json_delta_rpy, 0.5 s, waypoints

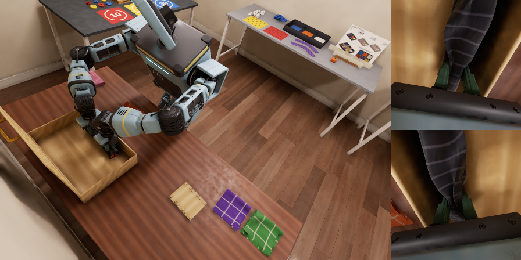R 537 -78 45, 0 -1 -100, 100 0 0, 23. L 538 67 48, 1 0 -100, -100 -1 -1, 25. Base. Camera 834 659 1005, -57 -29 -76, -63 75 19

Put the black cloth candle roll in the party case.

{"right": {"position": {"x": -0.3, "y": -1.0, "z": 0.0}, "rotation": {"roll": -0.1, "pitch": 0.0, "yaw": -0.1}, "grip": 0.38}, "left": {"position": {"x": 0.1, "y": 0.1, "z": -0.1}, "grip": 0.36}, "base": {"forward": -0.1, "left": 0.0, "turn_left": 0.0}}
